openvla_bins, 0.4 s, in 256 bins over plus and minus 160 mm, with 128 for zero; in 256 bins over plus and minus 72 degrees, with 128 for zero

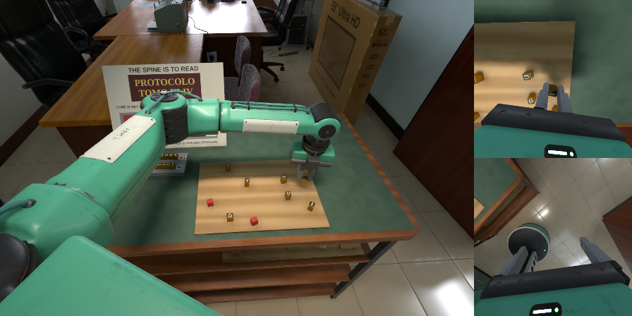R 522 152 238, 0 71 71, 91 30 -30, 110. L 209 57 713, 0 71 71, 99 10 -10, 17. Base. Head 25 45. Camera 601, 0 -71 -71

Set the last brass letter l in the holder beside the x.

128 128 128 128 128 128 255 57 114 129 128 108 108 26 128 128 128 128 128
